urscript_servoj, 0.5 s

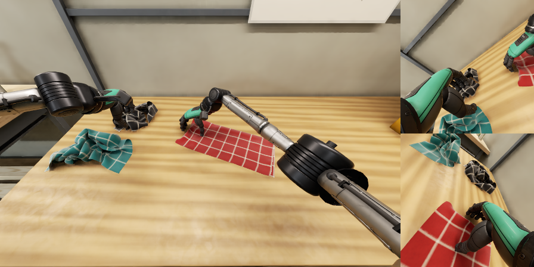R joints 74 6 -57 45 76 -61 -40, 644 36 835, 0 2 -100, 41 91 2, 79, tips 15 -1 125, 21 93 125, 4 93 125, -12 94 122, -28 95 107. L joints 125 71 -118 124 48 -55 68, 546 244 987, 25 0 -97, -97 0 -25, 50, tips 15 -14 124, 21 -79 125, 4 -79 125, -12 -79 121, -28 -82 110. Torso joints 227. Base. Head 0 35. Camera 150 0 1282, 73 0 -68, 0 -100 0
servoj([1.2846, 0.0967, -1.0018, 0.7918, 1.3216, -1.0664, -0.6948]) # right
rq_move(46) # right
set_thumb([0.015, -0.001, 0.125]) # right
set_index([0.021, 0.093, 0.125]) # right
set_middle([0.004, 0.093, 0.125]) # right
set_ring([-0.012, 0.094, 0.122]) # right
set_little([-0.028, 0.095, 0.107]) # right
servoj([2.1805, 1.2430, -2.0569, 2.1560, 0.8457, -0.9598, 1.1925]) # left
rq_move(122) # left
set_thumb([0.015, -0.014, 0.124]) # left
set_index([0.021, -0.079, 0.125]) # left
set_middle([0.004, -0.079, 0.125]) # left
set_ring([-0.012, -0.079, 0.121]) # left
set_little([-0.028, -0.082, 0.110]) # left
set_torso([0.227])
set_base([0.000, 0.000, 0.0000])
set_head([-0.0006, 0.6087])

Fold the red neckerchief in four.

servoj([1.2696, 0.1192, -0.9988, 0.8187, 1.3234, -1.0731, -0.6917]) # right
rq_move(77) # right
set_thumb([0.015, 0.005, 0.125]) # right
set_index([0.021, 0.085, 0.125]) # right
set_middle([0.004, 0.086, 0.125]) # right
set_ring([-0.012, 0.086, 0.122]) # right
set_little([-0.027, 0.087, 0.109]) # right
servoj([2.1808, 1.2406, -2.0563, 2.1538, 0.8474, -0.9600, 1.1921]) # left
rq_move(121) # left
set_index([0.021, -0.080, 0.125]) # left
set_ring([-0.012, -0.080, 0.121]) # left
set_base([0.000, 0.000, -0.0002])
